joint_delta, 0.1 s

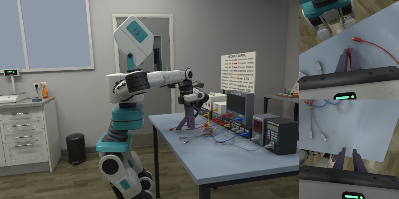R joints 128 72 -118 123 -80 86 36, 387 -316 144, 11 2 -99, 21 -98 0, 26. L joints 92 1 -112 62 129 -99 43, 375 28 35, -59 13 -80, 22 97 0, 12. Torso joints 323. Base. Camera 192 -1325 444, -1 99 -15, 100 0 -5

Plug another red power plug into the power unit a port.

R500500500500500500500500 L518470520422503436466488 B500500500
